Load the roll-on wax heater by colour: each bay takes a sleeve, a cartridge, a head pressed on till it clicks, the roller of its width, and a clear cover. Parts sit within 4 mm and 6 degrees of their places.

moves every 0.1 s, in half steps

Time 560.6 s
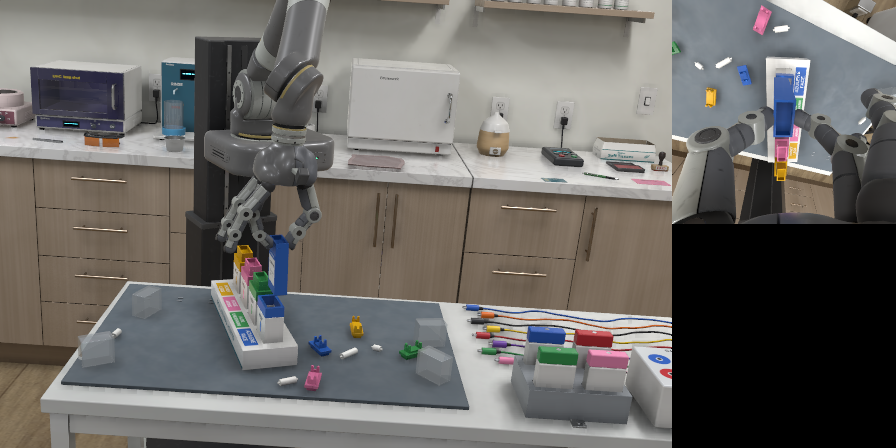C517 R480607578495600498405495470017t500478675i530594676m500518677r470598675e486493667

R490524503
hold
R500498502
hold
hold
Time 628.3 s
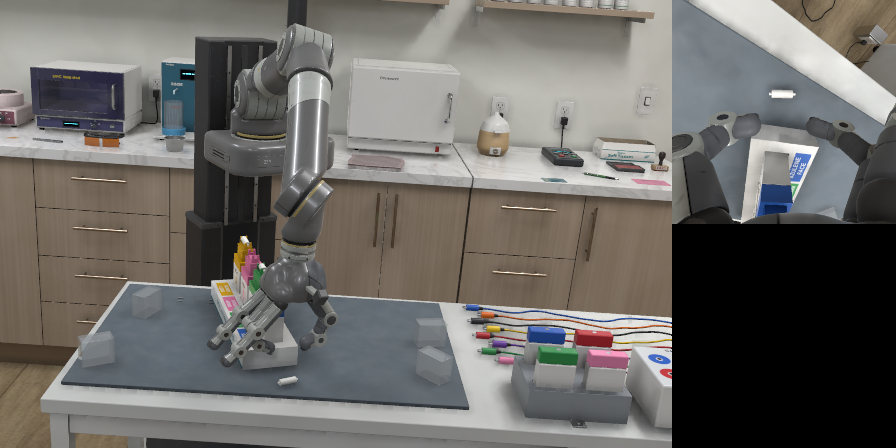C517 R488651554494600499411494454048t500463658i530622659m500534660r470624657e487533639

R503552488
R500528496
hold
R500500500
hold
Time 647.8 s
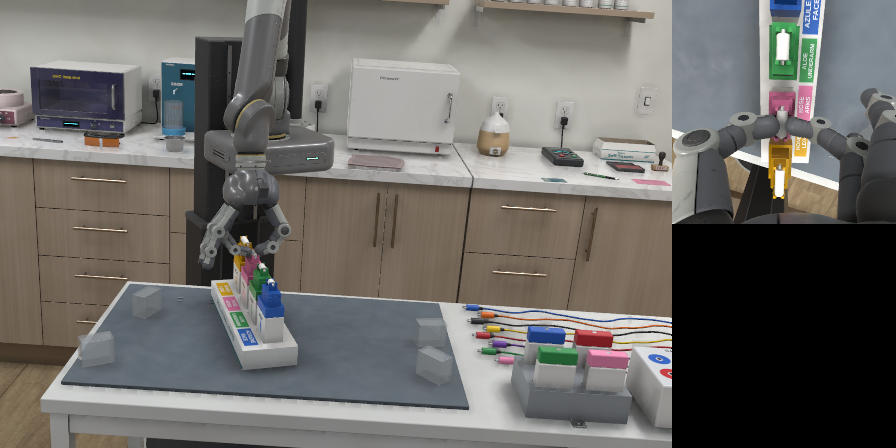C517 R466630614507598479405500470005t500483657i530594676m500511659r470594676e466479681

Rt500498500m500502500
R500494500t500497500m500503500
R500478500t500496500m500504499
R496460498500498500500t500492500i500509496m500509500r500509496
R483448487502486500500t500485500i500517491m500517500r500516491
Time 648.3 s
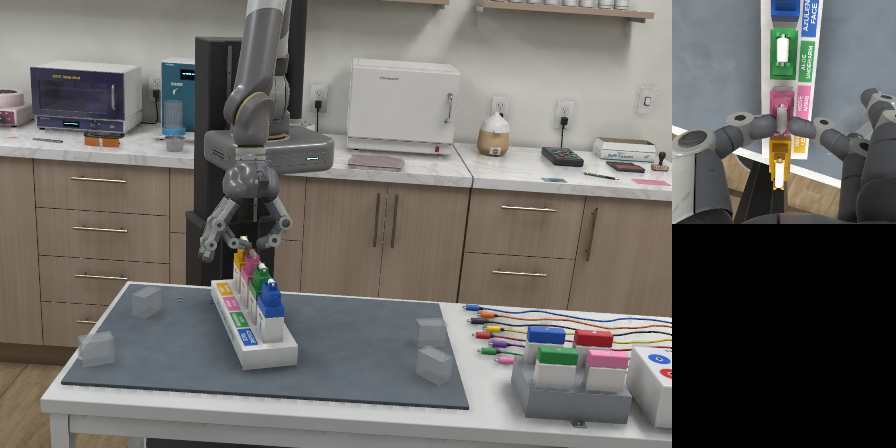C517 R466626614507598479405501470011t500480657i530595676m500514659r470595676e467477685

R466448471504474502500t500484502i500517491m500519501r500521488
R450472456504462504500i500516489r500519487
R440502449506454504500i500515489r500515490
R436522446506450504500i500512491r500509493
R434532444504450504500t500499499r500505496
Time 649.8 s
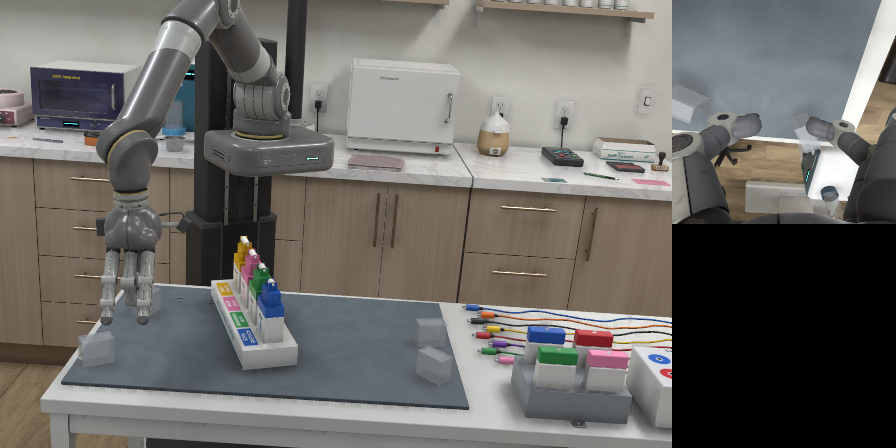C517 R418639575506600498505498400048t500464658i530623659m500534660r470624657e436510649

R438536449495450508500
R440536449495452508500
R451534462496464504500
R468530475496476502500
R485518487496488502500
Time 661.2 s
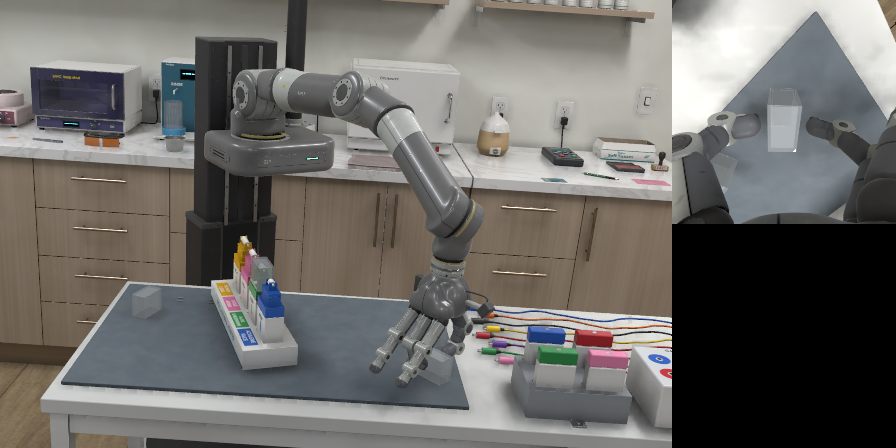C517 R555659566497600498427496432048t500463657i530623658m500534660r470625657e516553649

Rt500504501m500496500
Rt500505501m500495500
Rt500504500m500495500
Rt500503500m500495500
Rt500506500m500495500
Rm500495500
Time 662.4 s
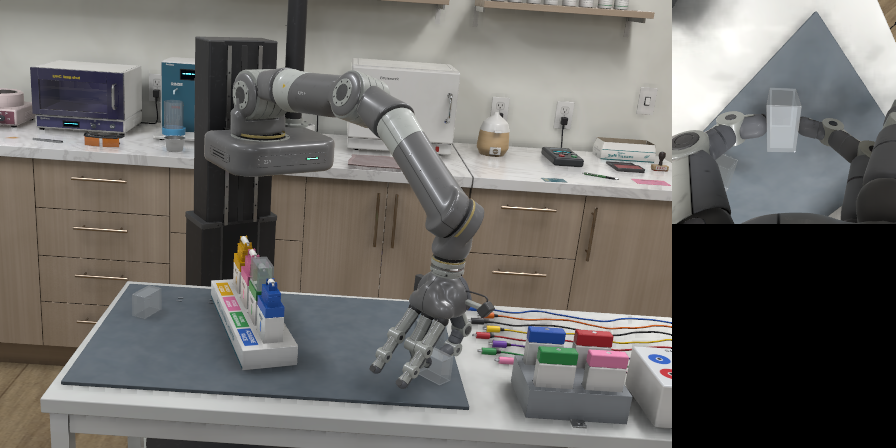C517 R555659566497600498427496432029t500471657i530620661m500523659r470623658e516553649

R500498500i500492506m500494498r500492506
R500490500t500505499i500495504m500493498r500492506
R498476500i500498501r500492506
R488456503500502500500t500505499r500492505
R473442506500504500500t500505498i500499500r500492505
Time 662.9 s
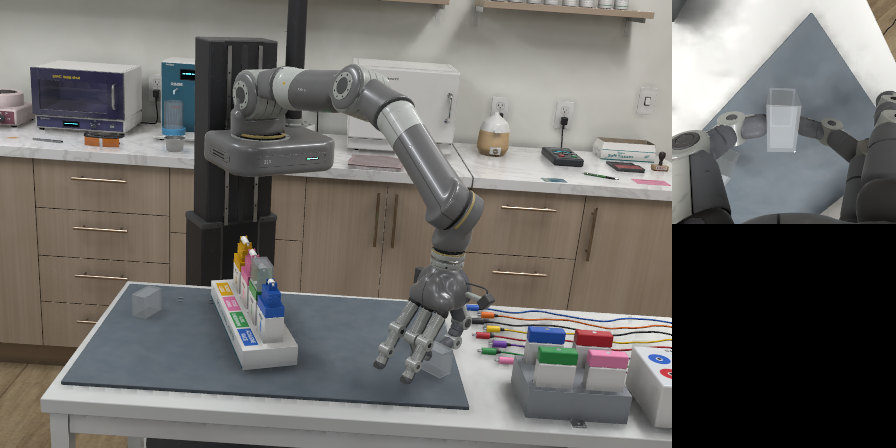C517 R555655566497600497427496432027t500472658i530609670m500522660r470612667e516547650

R451436508498508502500i500496503r500492505
R429438512496510502500i500493504m500492497r500492505
R416444515496512502500i500494503r500492505
R410452514498514504500i500499500r500493504
R410458514498514504500i500498501
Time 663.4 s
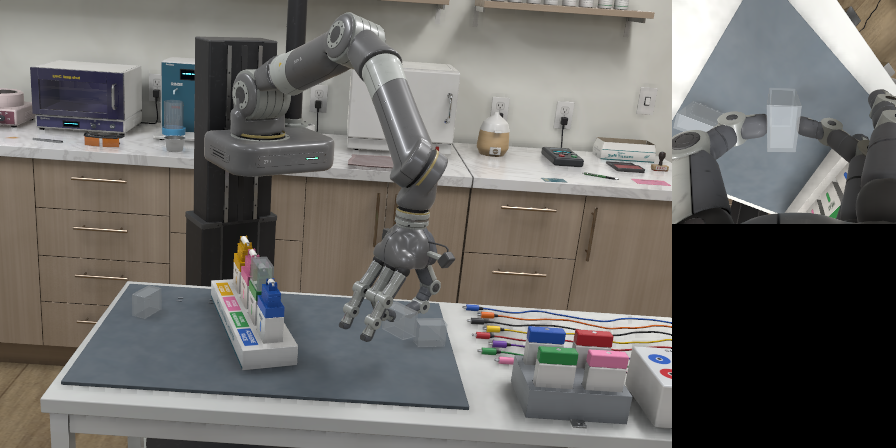C517 R535638569496600494420493440027t500472657i530602673m500522660r470599675e511523656

R408458514498514504500i500496502r500498501
R406456516498514504500
R408458516498514504500
R410460514498514504500i500497501r500499500
R410460514498514504500
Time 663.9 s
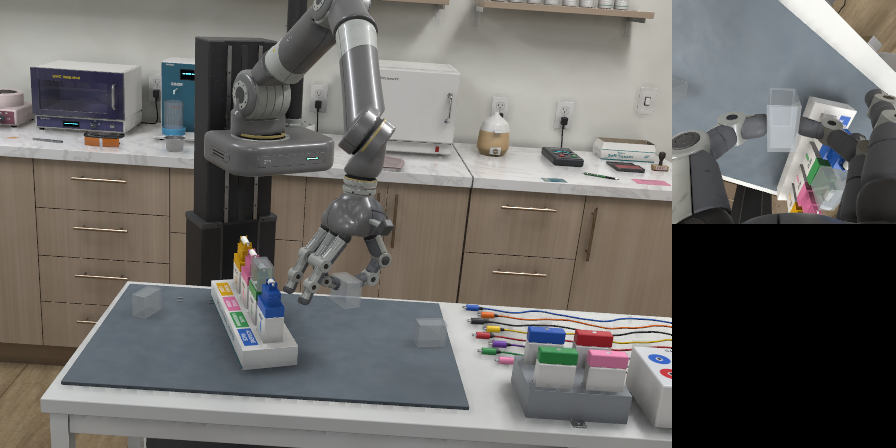C517 R510626574493599492413489452027t500472657i530598675m500522660r470597676e502506663

R410458514498514504500
R408460514498514504500i500498501r500498500
R408464516498514504500
R412470515498514504500
R431490510498512504500
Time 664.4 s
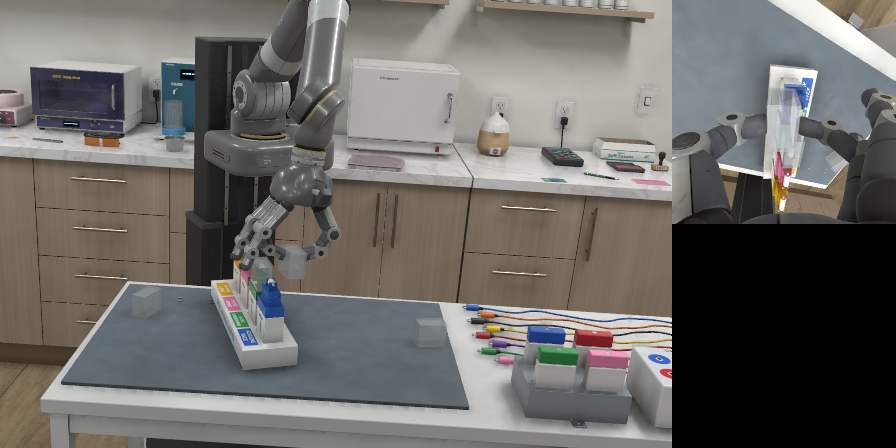C517 R484616578489599490408486465027t500472657i530595676m500522660r470594676e494495669

R455510508
R478512504500502502500
R494504499500502502500
hold
hold
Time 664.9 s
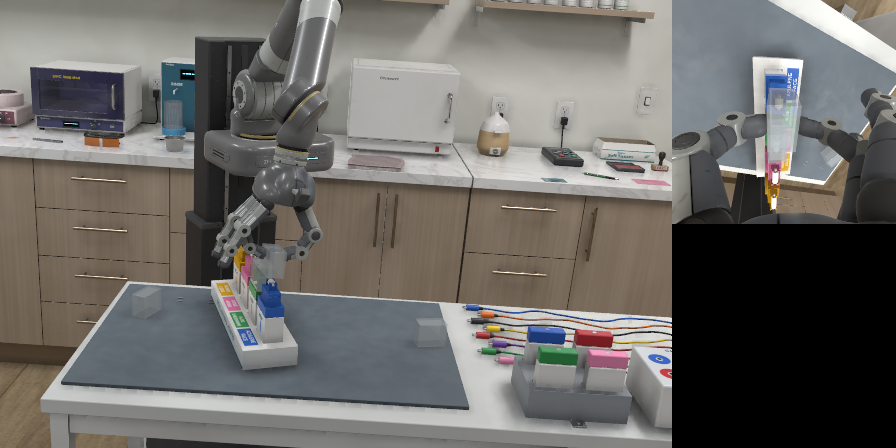C517 R478617579487599490407484468027t500472657i530595676m500522660r470594676e492494669

hold
R500508498
R502516496
R502526498500502500500
R502528502
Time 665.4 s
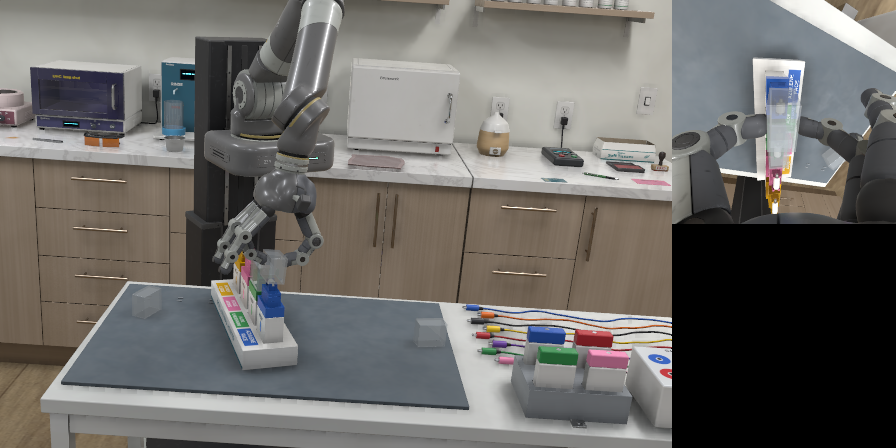C517 R478620579487599490407484468027t500472657i530595676m500522660r470594676e493496667

R500522502
R500512502
R498506498
R497504494500500498500
R495506494507500491500
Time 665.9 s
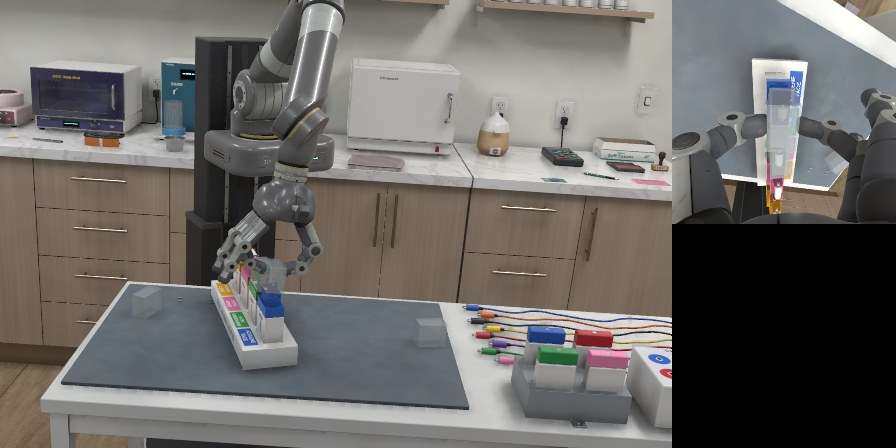C517 R478625579487599490406485469027t500472657i530595676m500522660r470594676e493498665

R494510496513500485500
R494516496513500487500
R498522498509500493500
R500522500504500496500
R502520500
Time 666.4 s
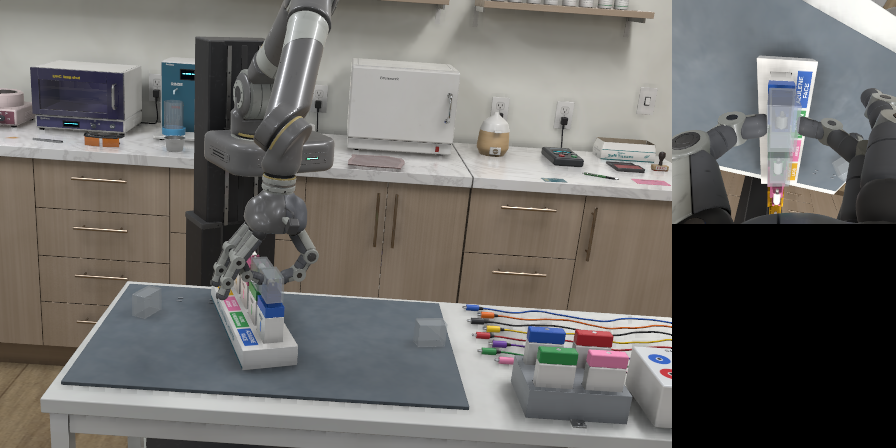C517 R478629578496600499405496468027t500472657i530595677m500522660r470594676e488502658

R498512500
hold
hold
hold
Rt500503499m500494497
R500498500t500501500m500498499
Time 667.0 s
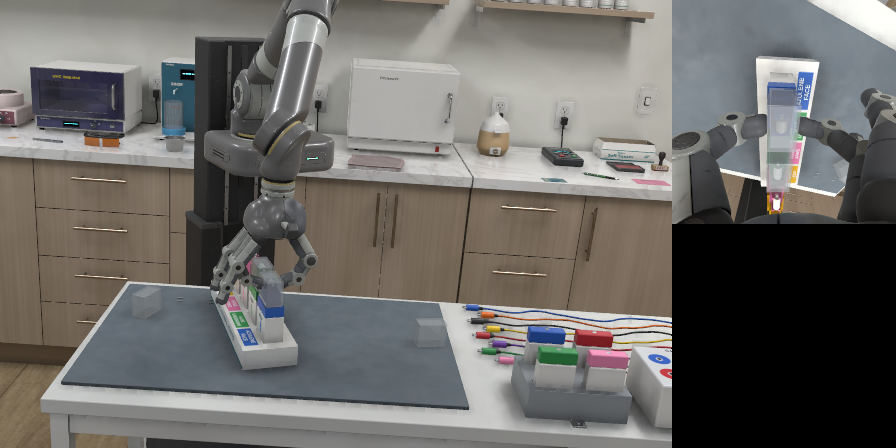C517 R478631578496600499405496468027t500472657i530595677m500522660r470594676e488503657

R500496500t500499500m500501500
R500492500t500498500m500502500
R500478500t500496500m500503500
R502460500500498500500t500495500m500504500
R510440505500494500500t500491502i500515492m500510500r500514493
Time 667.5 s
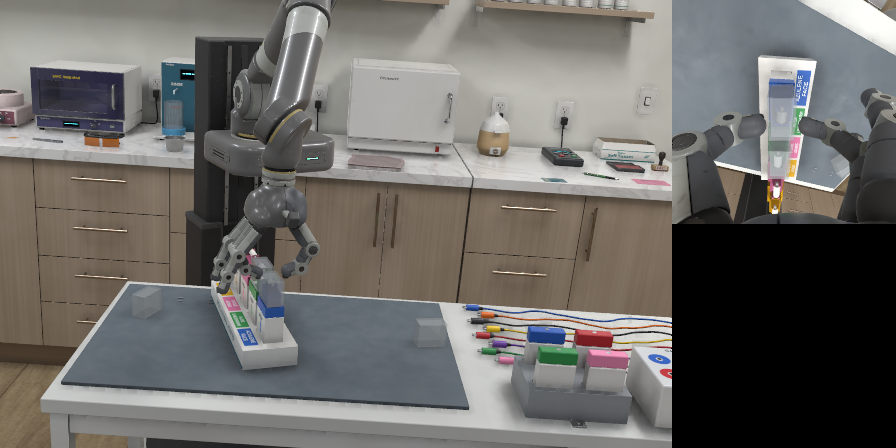C517 R478624578496600499406496467036t500468658i530595676m500527660r470594676e487500660

R525432508500486500500t500494500i500519489r500520489
R555448515500472500500i500519489m500506500
R582474523500460500500t500499499i500516489r500518488
R594500528502454500500i500512491r500513491
R594516528502452500500r500509493
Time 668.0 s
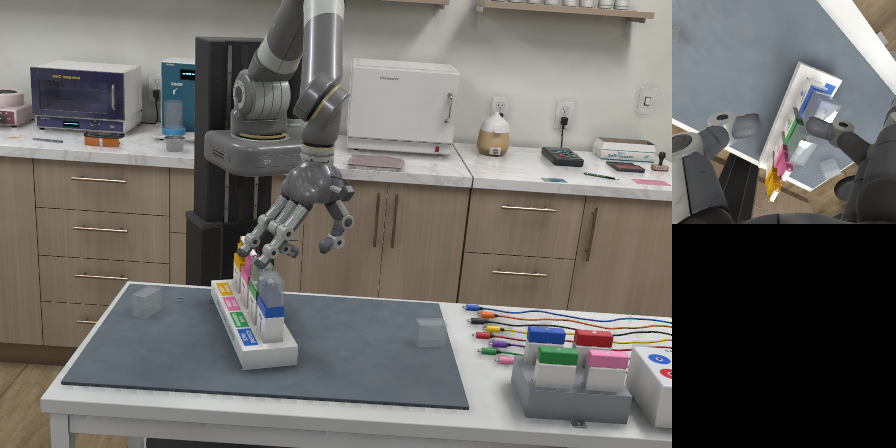C517 R497616584497600498422496438048t500463657i530621660m500534660r470623659e490494668

R592524526500452500500i500504496r500503497
R590528526500454500500i500503497r500502498
R592530528500454500500i500503497r500503497
R592528528500454500500i500505496r500505496
R592526526500454498500
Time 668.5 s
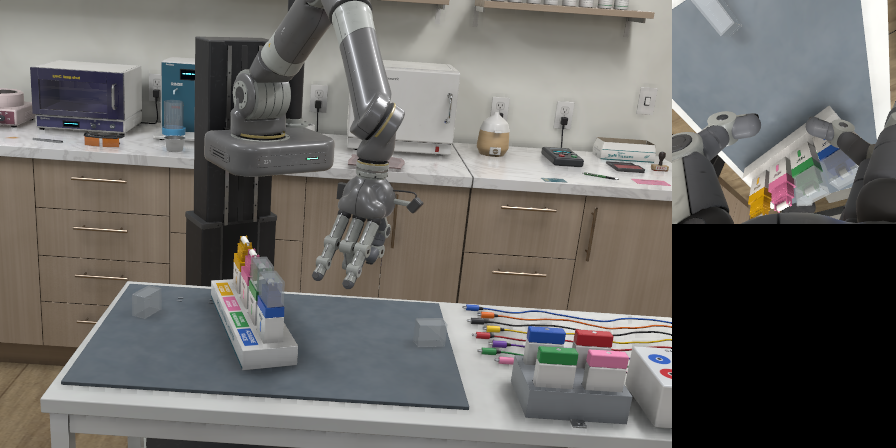C517 R523624591498600497458496410048t500463657i530623659m500534660r470623658e498497669

R590528526500454498500i500503497r500503497
R588530528500454500500
R590530526498454498500
R588538526500456498500
R582548523500458500500
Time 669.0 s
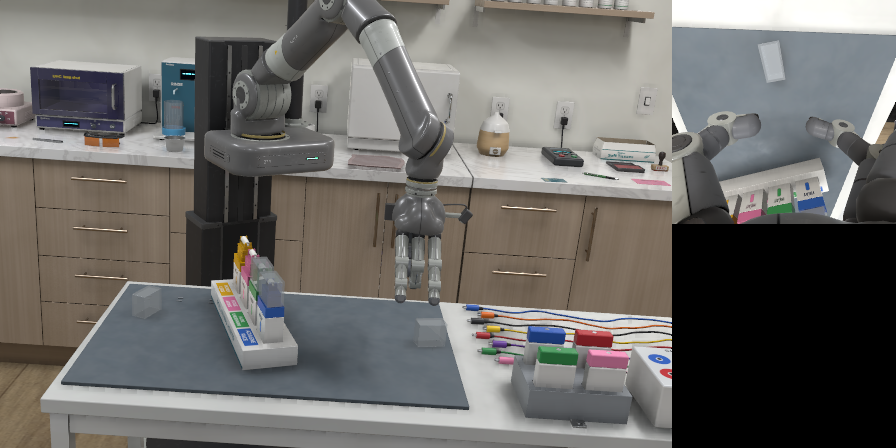C517 R548633598500600497501497400048t500463657i530625657m500534660r470625656e506504668

R569564520500464500500
R553572517500474498500
R531568511498484498500
R512554503498494498500
R502530502
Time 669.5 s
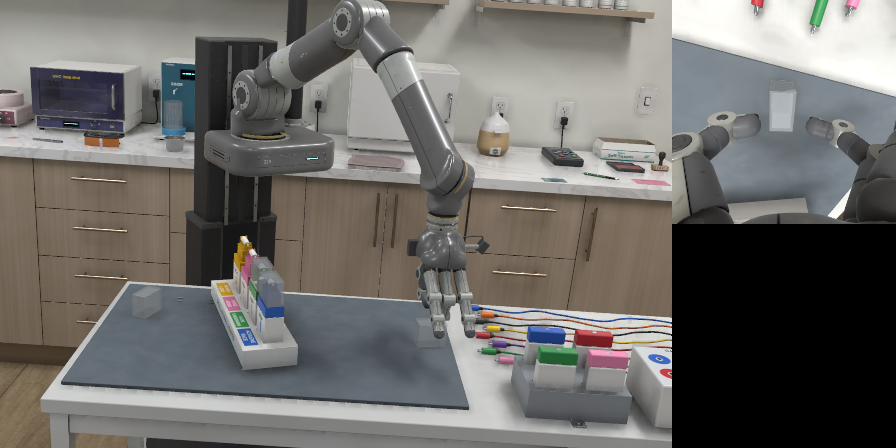C517 R558650601500600496519497402048t500463657i530625657m500534660r470625656e514516663

hold
hold
R500500500
hold
R500512500
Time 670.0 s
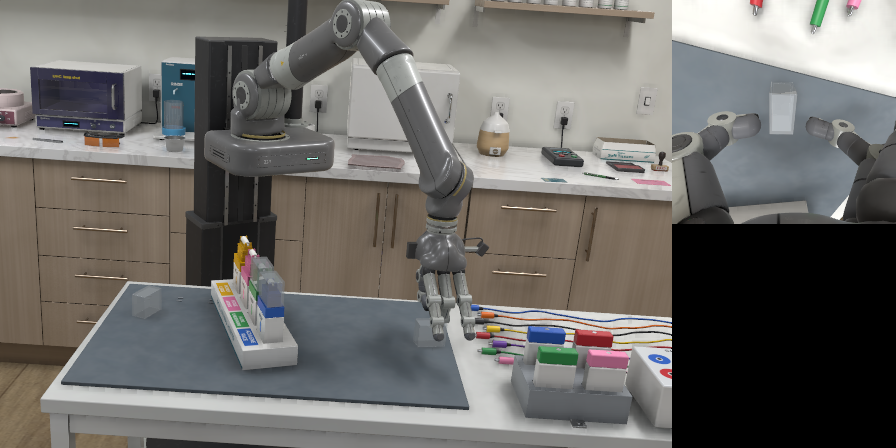C517 R558651601501600496518496402048t500463657i530625657m500534660r470625656e514516663

R498534500
R498544500
R498532500
R498516500
hold
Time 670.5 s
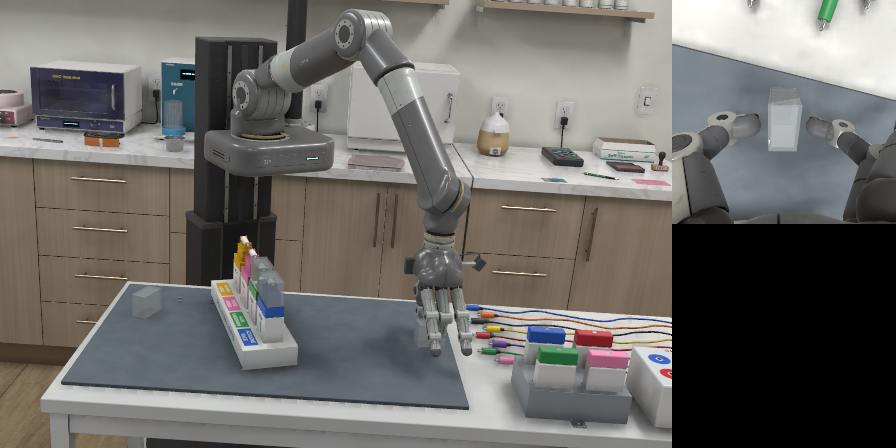C517 R558659601501600496518496402048t500463657i530625657m500534660r470625656e515521661

R500500500
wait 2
Rt500505501m500495500
hold
Rt500504500m500495500
Rt500505500m500495500
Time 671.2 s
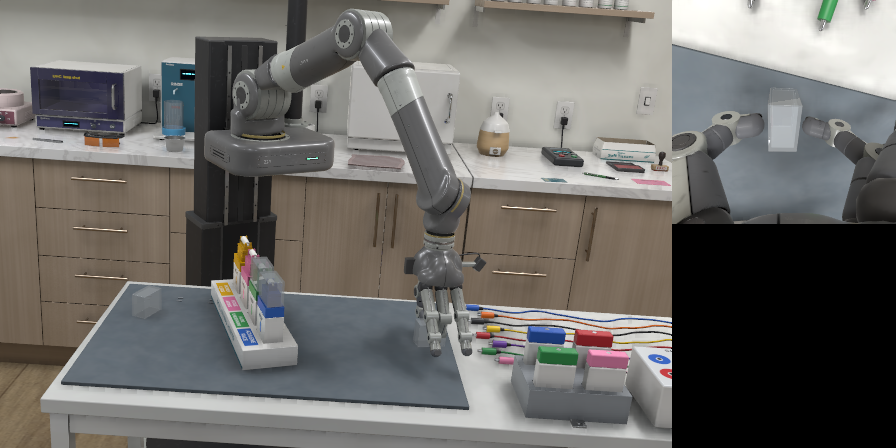C517 R558659601501600496518496402040t500467658i530625657m500530660r470625656e515521661

Rt500506500m500495500
Rt500505500m500495500
Rt500504500m500495500
Rt500503500m500495500
Rt500499499i500499501m500498499r500499501
Rt500501498i500495504m500496497r500495505
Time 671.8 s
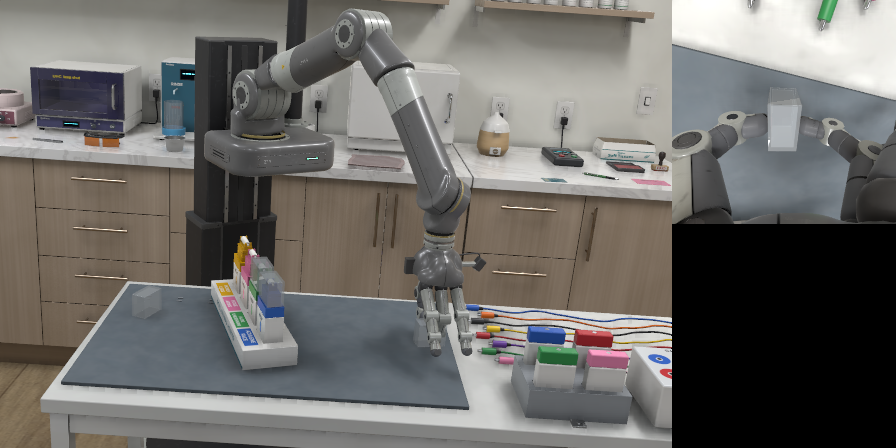C517 R558659601501600496518496402029t500472659i530625657m500524661r470625657e515521661

Rt500503497i500493506m500493496r500493506
Ri500493506r500493506
R500494500t500505499i500492506m500493498r500492506
R500482500t500505499i500492506r500492506
R490466501500494500500i500492506m500493498r500492506
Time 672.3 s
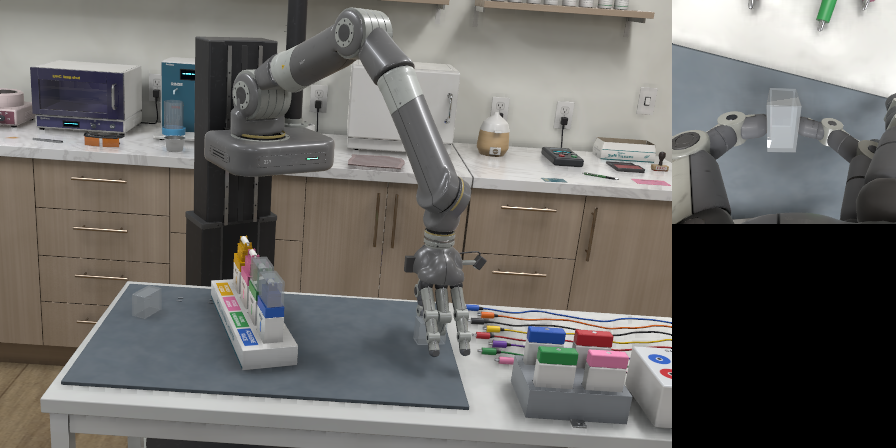C517 R558657601501600496518496402027t500472657i530614665m500523660r470615665e515520661

R472454504500484500500i500492505r500492505
R447446508498472500500i500492505m500492497r500492505
R425444512498462500500i500492505r500492505
R412448515498456500500i500492505r500492505
R406454514496452502500
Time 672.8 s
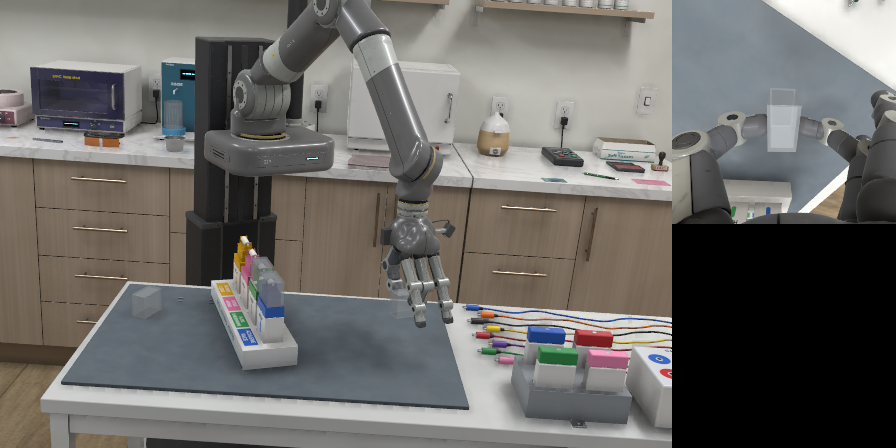C517 R542643603503600494546494411027t500472658i530603673m500523660r470603673e501503664

R404456514496450502500
R404458514498450500500
R404458514498452500500
R405458512498452500500
R404456514498450498500
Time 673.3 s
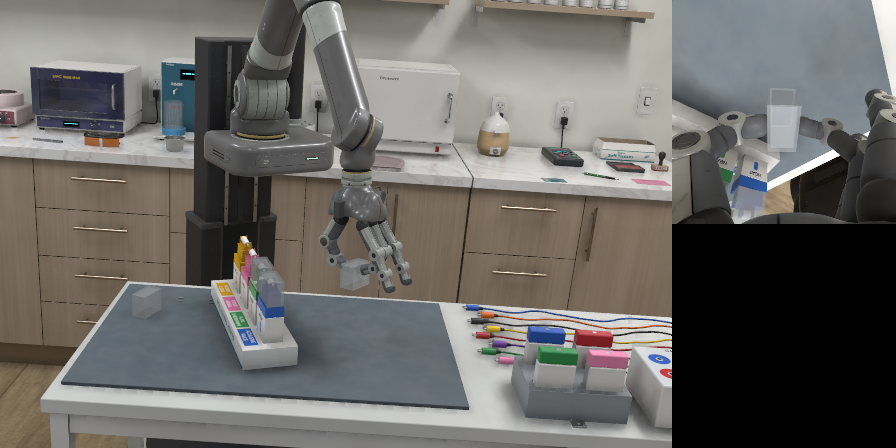C517 R516631607507599492582490443027t500472658i530599675m500523660r470599675e478488669

R404456514498450498500
R405458512498452498500
R405458512500452498500
R405458512500450498500
R404458514500450498500
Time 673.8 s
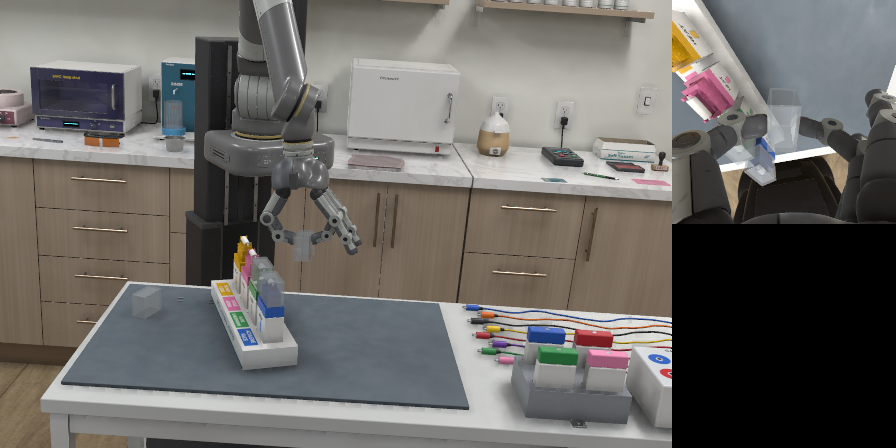C517 R489619611513599494598487488027t500472658i530599675m500523660r470599675e455479679

R402464514500450496500
R400472514500450496500
R417492509500458498500
R447520506500472498500
R476530502500486498500
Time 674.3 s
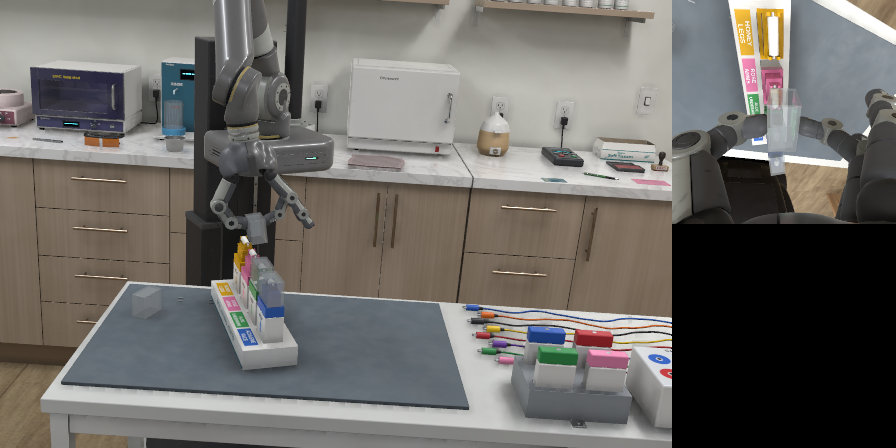C517 R466615615517599499594484529027t500472658i530599675m500523660r470599675e441478685

R492516499
R498504500
R500500500500500502500
hold
hold
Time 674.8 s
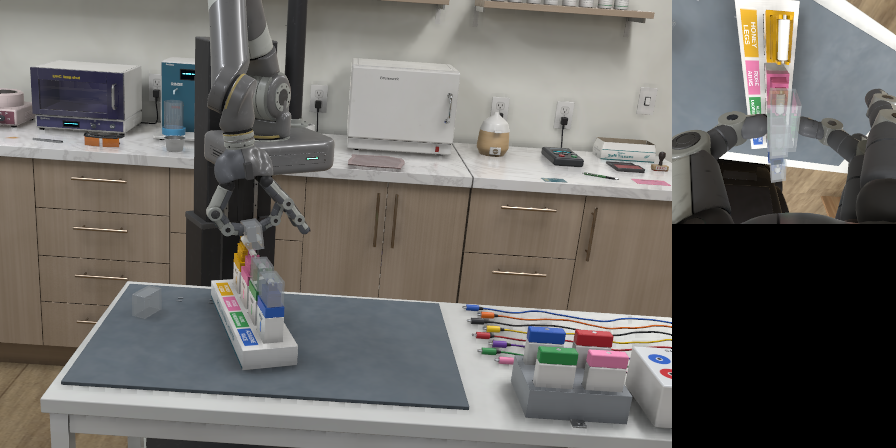C517 R465617615517599500594484531027t500472658i530599675m500523660r470599675e440479684

hold
R502506502
R504516502500500502500
R502526502
R500530502
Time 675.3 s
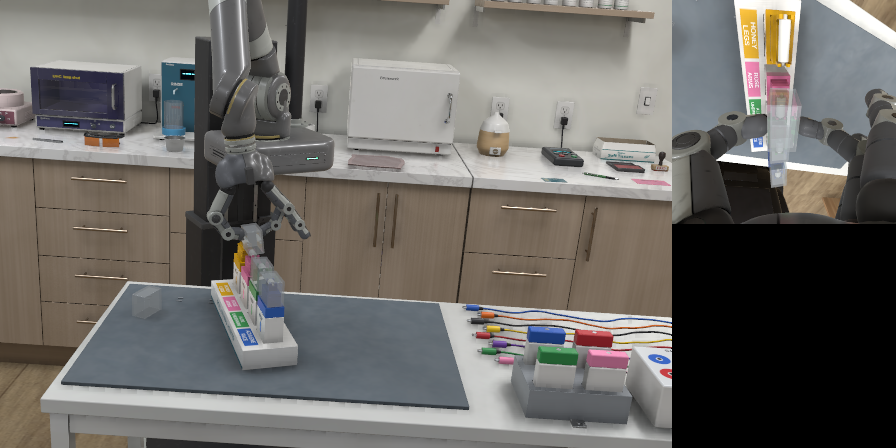C517 R466621615516599500594485531027t500472658i530599675m500523660r470599675e440480682

R498522502
R498512500
R502506498
R506504499502500502500
R508506499503500512500
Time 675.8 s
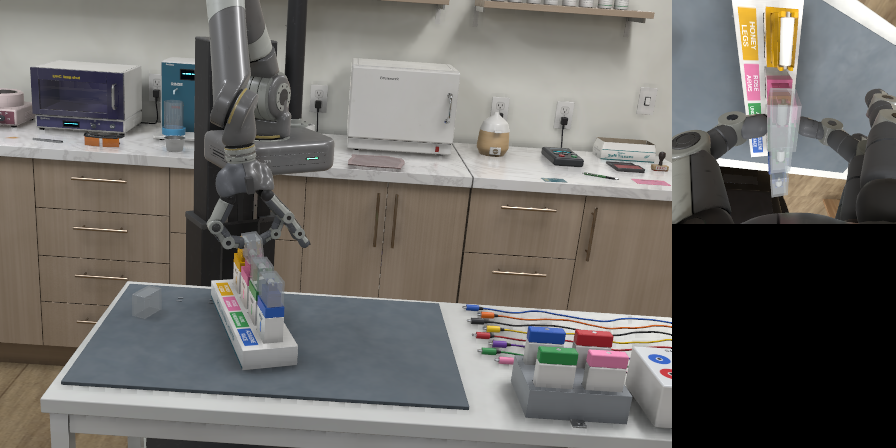C517 R466624615516599500594485531027t500472658i530599675m500523660r470599675e440482678

R508510499502500520500
R508516499500500518500
R504522500501500512500
R498524502
R500520500
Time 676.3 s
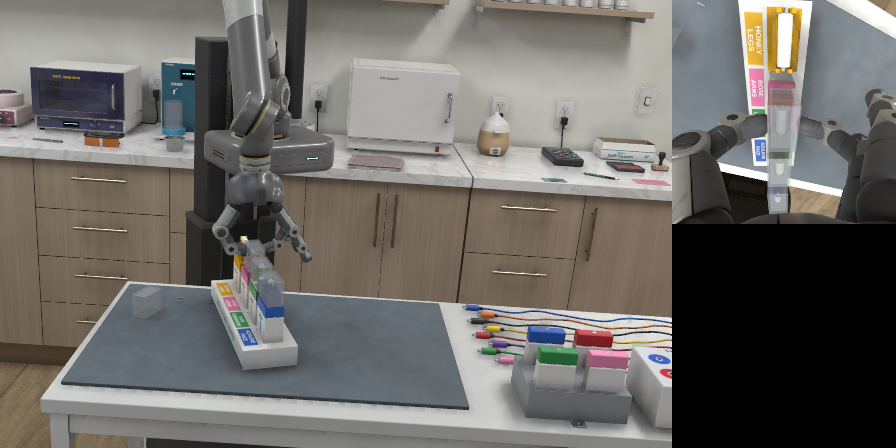C517 R467629615503600502595497530027t500472658i530599675m500523660r470599675e447483674

hold
R500502500
hold
hold
R500498500t500503499m500494498
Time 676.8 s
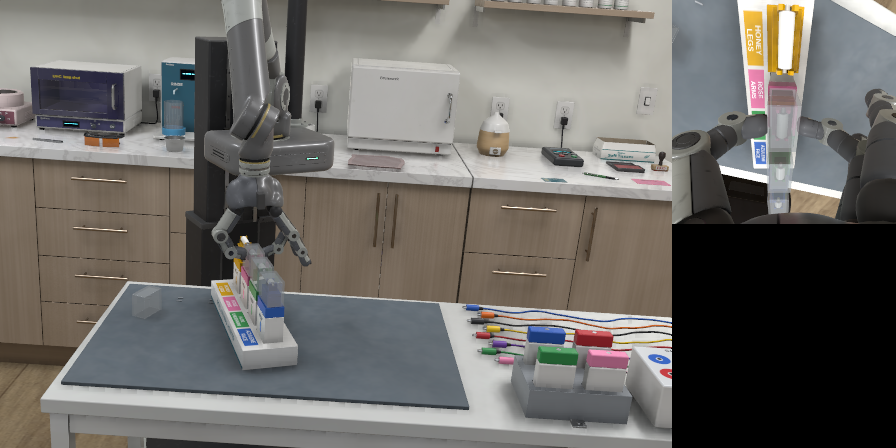C517 R467631615503600502595497531027t500472658i530599675m500523660r470599675e447484673

Rt500501499m500498499
R500496500t500499500m500501500
R500492500t500498500m500502500
R500478500t500497500m500503500
R498460502t500495500m500504500
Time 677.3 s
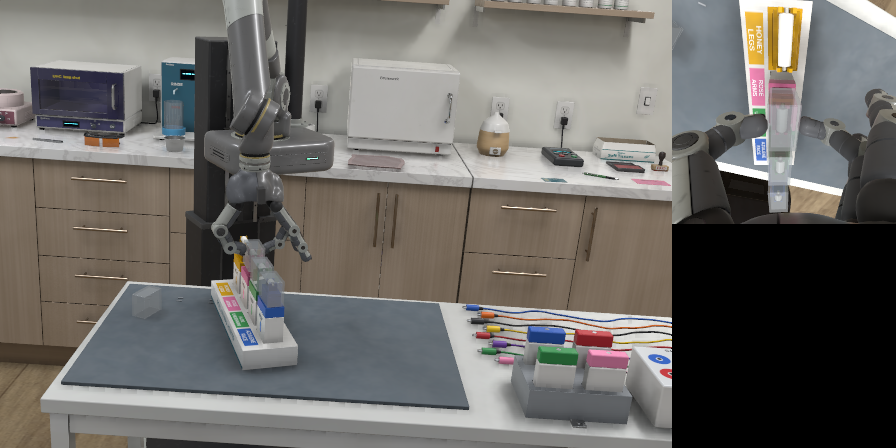C517 R467627615503600502595497531032t500470658i530599675m500526660r470599675e448483675

R488438501500504500500t500491502i500512492m500510500r500512492
R472430502500512500500t500494500i500519488m500508500r500518488
R440448501500522500500i500519487r500519487
R411474503502532498500i500514489r500515489
R400498501502538498500r500509493
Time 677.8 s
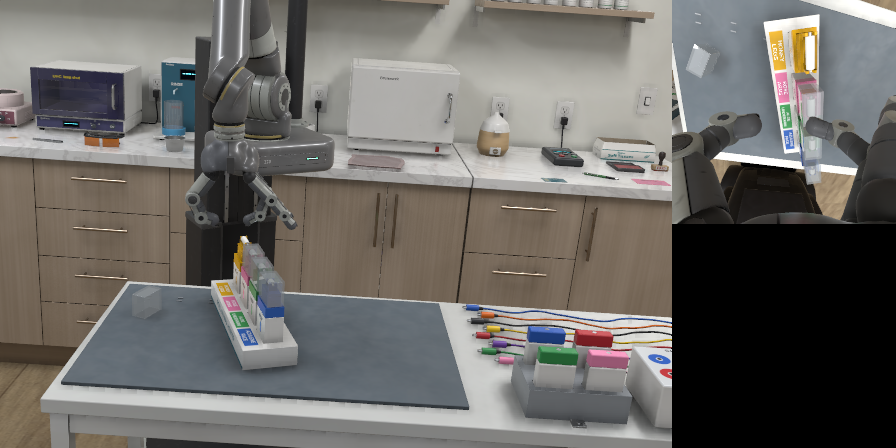C517 R451614616504600501599496511047t500464657i530617664m500534660r470621661e445477686

R397516503500538500500i500505496r500505495
R401524504500536500500
R401528504500536500500r500501499
R403534504500536502500i500505496r500505496
R407542504500534502500r500505496
